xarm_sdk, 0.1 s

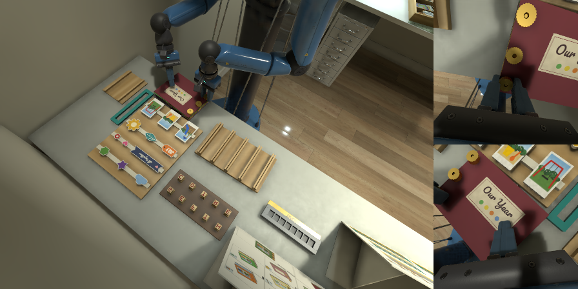R 318 -117 43, 26 42 -87, 85 -53 0, 0. L 260 35 40, 0 0 -100, 12 -99 0, 25. Base. Camera 729 433 788, -39 -25 -89, -67 74 8
right.set_servo_cartesian([318.1, -117.0, 43.1, 179.9, -30.0, 58.3])
right.set_gripper_position(0)
left.set_servo_cartesian([260.3, 34.5, 40.0, 179.9, -0.2, 6.9])
left.set_gripper_position(222)
base.move(0.0, 0.0, 0.0)

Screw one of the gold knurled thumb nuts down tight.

right.set_servo_cartesian([318.2, -117.0, 38.7, 180.0, -29.8, 58.2])
left.set_servo_cartesian([260.6, 34.5, 39.8, 179.9, -0.2, -10.6])
left.set_gripper_position(356)
base.move(0.0, 0.1, 0.0)
